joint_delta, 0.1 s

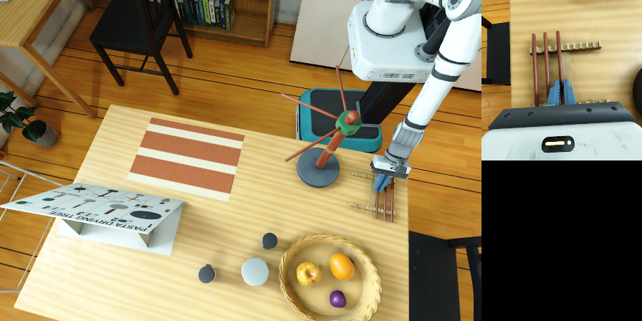R joints -89 54 104 24 -10 -17, 90 633 772, 8 51 -86, 99 -16 0, 7. Torso joints 518. Base. Camera 552 942 1719, 4 -38 -93, -100 -6 -2

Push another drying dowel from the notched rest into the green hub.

R500494503507503492493
